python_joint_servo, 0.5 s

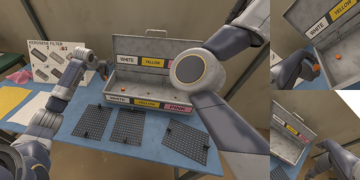R joints -23 109 38 67 -58 -116 -31, 550 -219 488, 0 0 -100, 100 0 0, 96, tips 15 -12 123, 21 106 124, 4 106 125, -13 107 122, -28 104 102. L joints 37 61 -46 70 37 -78 10, 652 297 144, 0 0 -100, -100 0 0, 18, tips 15 -28 124, 24 -60 125, 6 -62 126, -10 -43 56, -22 -42 51. Torso joints 552. Base. Head 10 45. Camera 115 15 615, 69 12 -71, 17 -99 0
right.servo_j([-0.408, 1.897, 0.666, 1.162, -1.013, -2.016, -0.540])
right.gripper.move(0.096)
right.move_thumb(0.015, -0.012, 0.123)
right.move_index(0.021, 0.106, 0.124)
right.move_middle(0.004, 0.106, 0.125)
right.move_ring(-0.013, 0.107, 0.122)
right.move_little(-0.028, 0.104, 0.102)
left.servo_j([0.644, 1.068, -0.795, 1.230, 0.644, -1.364, 0.175])
left.gripper.move(0.018)
left.move_thumb(0.015, -0.028, 0.124)
left.move_index(0.024, -0.060, 0.125)
left.move_middle(0.006, -0.062, 0.126)
left.move_ring(-0.010, -0.043, 0.056)
left.move_little(-0.022, -0.042, 0.051)
torso.move(0.552)
base.move(0.000, 0.000, 0.000)
head.move(0.173, 0.786)

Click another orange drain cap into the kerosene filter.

right.servo_j([-0.408, 1.899, 0.665, 1.162, -1.013, -2.017, -0.540])
left.servo_j([0.418, 1.116, -0.818, 1.136, 0.555, -1.342, 0.356])
left.gripper.move(0.003)
left.move_thumb(0.017, -0.042, 0.121)
left.move_index(0.023, -0.054, 0.123)
left.move_middle(0.006, -0.054, 0.123)
left.move_little(-0.021, -0.041, 0.051)
